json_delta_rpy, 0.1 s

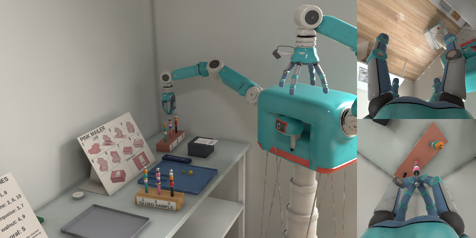R 224 -803 1021, -1 0 -100, 50 -87 -1, 8, tips 0 -10 123, 11 0 123, 0 11 123, -10 0 123. L 401 290 1399, 1 0 -100, 25 -97 1, 126, tips 0 73 123, 73 0 123, 0 -73 123, -73 0 123. Base. Camera 1399 1105 1713, -52 -80 -31, -83 55 -4

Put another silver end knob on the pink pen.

{"right": {"position": {"x": 0.5, "y": -0.1, "z": -7.2}, "grip": 0.00}}
